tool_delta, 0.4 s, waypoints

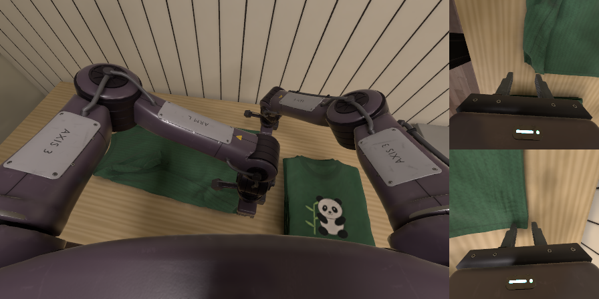R 183 710 534, 5 96 26, 19 -26 95, 31. L 65 603 167, 0 100 0, 21 0 98, 47. Base. Head 0 58. Camera 735, 0 85 53, 100 0 0

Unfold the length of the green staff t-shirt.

R500507500499500501507 L500500500499500500500 B500500500 E499500
